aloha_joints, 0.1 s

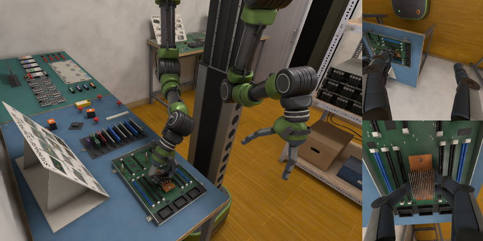R joints -55 13 75 -37 -70 -112, 413 148 43, -1 -1 -100, -100 10 1, 39, tips 0 -28 145, 12 28 146, -12 28 146. L joints 56 -15 142 -6 -101 -146, 257 431 254, 18 -26 -95, 4 97 -25, 126, tips 0 75 145, 12 -74 147, -12 -74 147. Torso joints 777. Base. Camera 805 569 702, -61 -55 -57, -70 71 7
[0.983, -0.253, 2.478, -0.097, -1.757, -2.549, 1.00, 0.000, 0.075, 0.145, 0.012, -0.074, 0.147, -0.012, -0.074, 0.147, -0.960, 0.221, 1.301, -0.637, -1.217, -1.954, 0.31, 0.000, -0.028, 0.145, 0.012, 0.028, 0.146, -0.012, 0.028, 0.146, 0.777, 0.000, 0.000, 0.000]

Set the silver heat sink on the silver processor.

[0.984, -0.253, 2.477, -0.096, -1.758, -2.549, 1.00, 0.000, 0.075, 0.145, 0.012, -0.074, 0.147, -0.012, -0.074, 0.147, -0.959, 0.224, 1.279, -0.642, -1.201, -1.942, 0.19, 0.000, -0.013, 0.140, 0.012, 0.016, 0.144, -0.012, 0.015, 0.143, 0.777, 0.000, 0.000, 0.000]
